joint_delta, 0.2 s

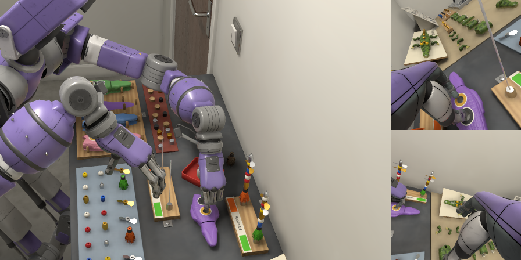R joints 129 59 -61 107 -103 98 -136, 521 -255 302, 0 0 -100, 100 0 0, 96, tips 15 -12 123, 21 106 124, 4 106 125, -13 107 122. L joints 104 15 -69 66 78 -63 -15, 628 -44 57, 0 0 -100, -49 87 0, 14, tips 15 -26 124, 15 -67 125, 6 -43 74, -10 -40 66. Torso joints 380. Base. Camera 846 -947 1088, -21 73 -65, 94 32 6

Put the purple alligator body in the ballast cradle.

L500500500500500500500495t500496499i500504500m500500499r500500499 B500500500
